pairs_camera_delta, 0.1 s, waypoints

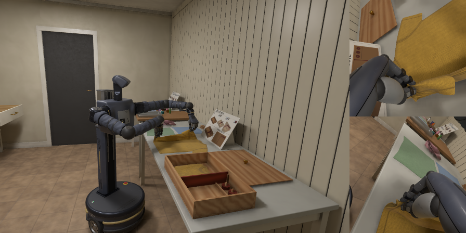R -160 169 1800, -6 93 37, -13 -38 92, 0, tips 14 41 125, 21 52 126, 2 50 127, -13 47 122, -28 49 109. L 148 122 1883, -10 94 33, -43 -34 84, 0, tips 17 -38 125, 22 -52 126, 5 -47 126, -13 -47 122, -28 -49 109. Base. Camera 605, 4 -98 -21

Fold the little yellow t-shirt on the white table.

R: position x=+2 y=+3 z=-5 rotation rx=+2.1 ry=-0.5 rz=+0.3 thumb thumb_x=+6 thumb_y=+40 thumb_z=-22 index index_x=-2 index_y=-22 index_z=-11 middle middle_x=+3 middle_y=-14 middle_z=-8 ring ring_x=+0 ring_y=+0 ring_z=+0 little little_x=+0 little_y=+0 little_z=+0 | L: position x=+5 y=+7 z=-9 rotation rx=+2.2 ry=+1.3 rz=+1.2 thumb thumb_x=+4 thumb_y=-40 thumb_z=-22 index index_x=-4 index_y=+25 index_z=-12 middle middle_x=+1 middle_y=+9 middle_z=-6 little little_x=+0 little_y=+0 little_z=+0 | base forward=+0 left=+0 turn_left=+0.0
